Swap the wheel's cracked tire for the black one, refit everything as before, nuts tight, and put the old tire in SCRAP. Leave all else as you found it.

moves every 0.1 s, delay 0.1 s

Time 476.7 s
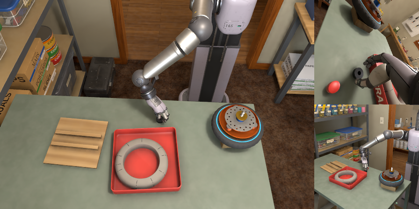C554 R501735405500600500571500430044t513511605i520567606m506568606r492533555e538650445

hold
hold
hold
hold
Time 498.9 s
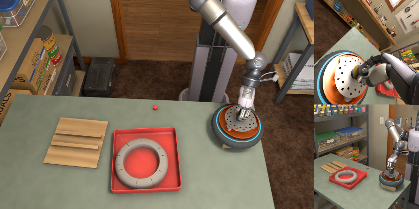C554 R581703387501600501459501409027t512520604i520560605m505560605r492534551e539626455

R501499500499577501500r500501498
R501499501500565501500t501510498i500497499m500496499r500500499
R501499501500545501500t500501500i500501500m500501500r500500501
R500499501500512501500t501499500i500502500m500502500
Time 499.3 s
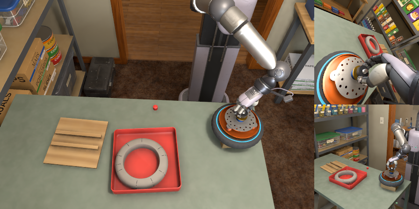C554 R581703387500600500405500467027t511519604i520559605m505559605r492534549e557635450

R500499501500477501500t502498500i500503500m500502500
R499499502500449500500t501497500i500504500m500503500
R499498503500433500500t501497500m500503500
R500498503500426500500t500497500
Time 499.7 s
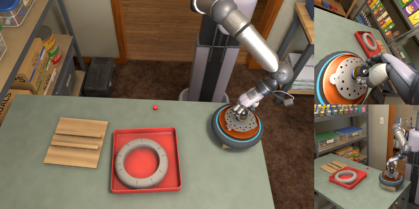C554 R581703387500600500408500462034t512516604i520562605m505562605r492534550e556634450

R501498503500424500500
R502499503500423500500t500499500
R502499503500423500500m500501500r500500502
R501499503500427500500t500506500i500496500m500495500r500500506
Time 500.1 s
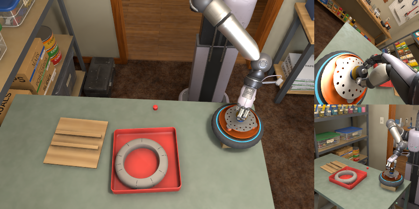C554 R580703387500600500464500407038t512513604i520564605m505564605r492534550e538627455

R500499502500433499500t500505500m500495500
R500499500499441499500t500505500i500496500m500495500
R501499499499457499500t500504500i500501500m500501500e466534499
R501499500499474500500t500502500i500499500m500499500
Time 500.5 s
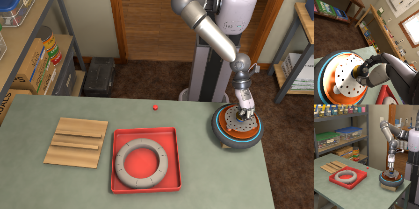C554 R580703387500600501538501407031t512518604i520562605m505561605r492534555e520633457

R501499501499488500500t501508498i499496499m500495498r500500498
R501499501t501515496i499492499m500491497
Rt501518495i499491498m500491497r500500497
R501499501500499500500
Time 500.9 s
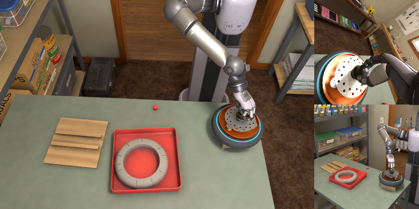C554 R580703387500600500558500418027t513521604i520561605m505560605r492534554e515639457

Rt501518495i499490498m500490497r500500498
Rr500500498
Rr500500498
R501499501500503500500
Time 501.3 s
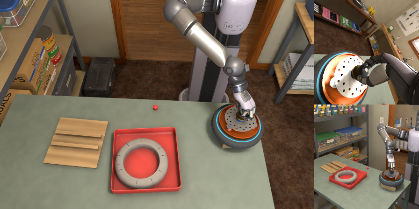C554 R580703387500600500558500419026t513521604i520561605m505559605r492534551e515639456

R501499502500518500500r500500498e509488501
R502499502500534500500
R502499502500551500500
R502499501500563501500r500501498
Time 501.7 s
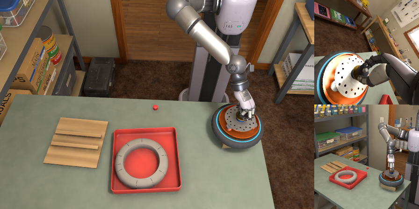C554 R580703387500600501540501408026t512521604i520560605m505560605r492534549e517636457

R501499501499571501500
R501499500498576501500
R501499500498577501500
R501499500498577501500t504518494r499501499
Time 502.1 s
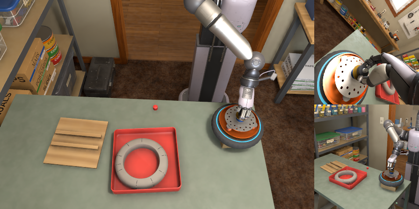C554 R581703387500600501467501406026t511521604i520560605m505559605r492535548e533628455

R500499500499577501500
R500499500499577500500t504519495i499493499m500492498
R501499501500563500500t501510498i500497499m500497499
R501499501500542500500t500501500i500501500m500501500r501499501
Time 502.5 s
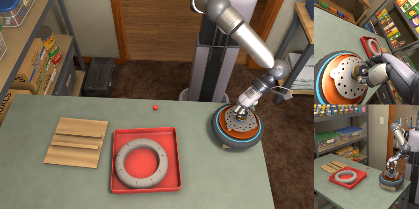C554 R581703387500600500408500461027t512519604i520559605m505558605r491536547e552634450

R500499501500508500500t500499500i500502500m500502500
R499499501500473500500t501498500i500503500m500503500
R499499501500446500500t501497500i500504500m500504500
R500499502500431500500t501496500i500504500m500504500r500500502
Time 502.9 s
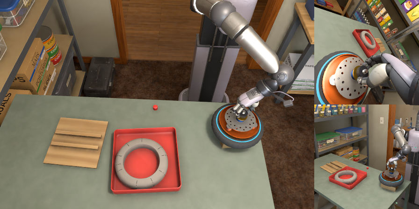C554 R581703387500600500405500468032t511516604i520562605m505561605r492535548e557638449

R500499503500425500500t501496500m500503500r500499505
R501499503500424500500t501497500
R501499503500424500500t501499500r500499505
R502499503500424500500t501502500m500499500r500500504
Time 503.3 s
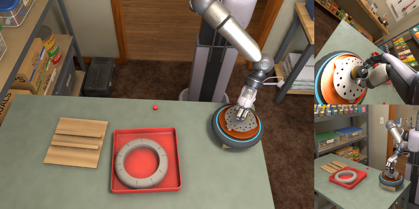C554 R580703387500600500457500410040t512512604i520565605m505565605r492534552e540629453

R501499502500427500500t500506500i500496500m500495500
R500499501499433500500
R500498500499442499500t500505500i500496500m500495500
R500498500499459499500t500504500i500501500m501500500
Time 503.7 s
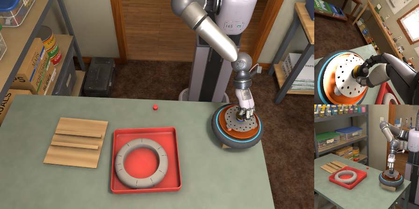C554 R580703388499600501533501406032t512517604i520563605m505562605r492534555e522632457

R501499501499479499500t500499500i499500500m500499500
R501499501499507500500t500504499i500497500m500497499r500500499
R502499502500531501500t501510498i500494499m500494498r500500497
R502499502500551501500
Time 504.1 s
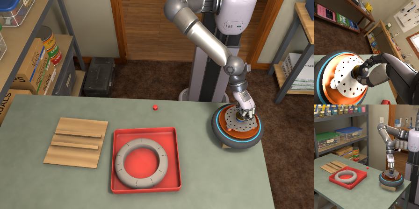C554 R580703387500600500550500413029t513520604i520562605m505561605r492534555e516638457

R502499501500564501500t501507498
R501499501499572500500t502509498i499495499m500494498r500500498
R501499500498576501500t503511497i499494499m500493498r500500498
R501498500498577501500t503513497i498493499m500492498r500500498
